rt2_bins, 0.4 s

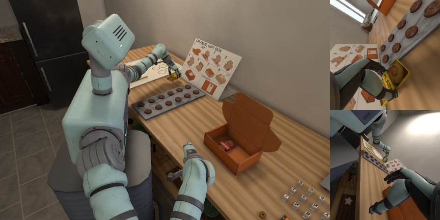R 316 -106 142, 3 37 -93, 8 93 37, 72, tips 13 -3 105, 17 81 106, 3 81 105. L 361 698 64, 16 19 -97, -76 65 0, 48, tips 13 -8 104, 18 -68 105, 3 -69 105. Base. Camera 197 -600 757, 6 79 -61, 100 -8 0

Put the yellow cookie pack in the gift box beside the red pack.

0 128 128 128 128 128 128 30 128 128 128 128 128 128 128 128 128 130 77 164 128 127 121 148 128 128 128 128 128 128 128 128 128 128 128 128
